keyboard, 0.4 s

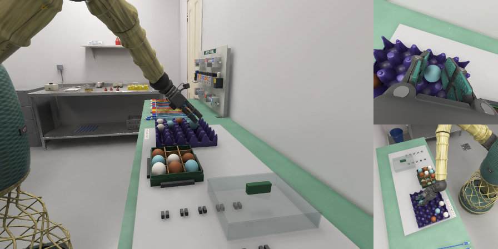R 40 233 887, 69 71 12, 16 1 -99, 40. Base. Camera 355, 0 30 95, 100 0 0

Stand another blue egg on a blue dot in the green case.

> a24 r22 s74 i1 e12 x6
